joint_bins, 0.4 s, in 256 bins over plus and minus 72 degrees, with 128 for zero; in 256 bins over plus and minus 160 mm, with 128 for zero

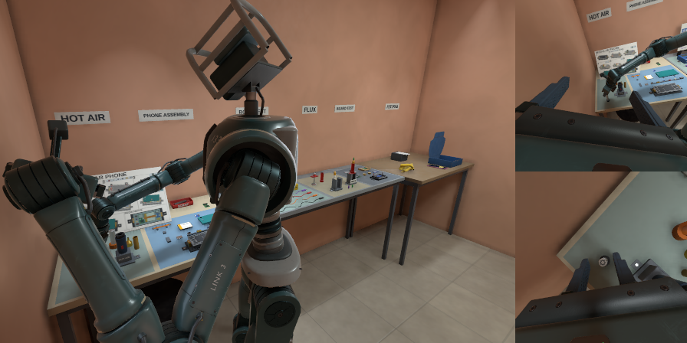R joints 58 22 -76 73 37 -69 -116, 603 -129 97, 45 -7 -89, -16 -99 0, 42. L joints 28 35 10 127 -87 81 -43, 422 174 473, 44 -86 -25, -85 -31 -43, 110. Torso joints 509. Base. Camera 92 691 637, -11 -95 -29, -99 12 0

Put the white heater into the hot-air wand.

124 125 127 121 125 135 128 61 128 128 128 128 128 128 128 255 128 128 128 128
